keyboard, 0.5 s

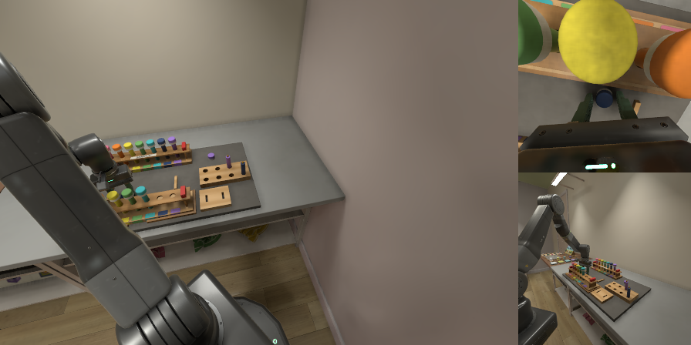R -496 622 488, 0 100 0, -88 0 -48, 42. Base. Camera 654, 0 71 70, 100 0 0

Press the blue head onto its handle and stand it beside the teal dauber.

> d2 r1 s1 x24
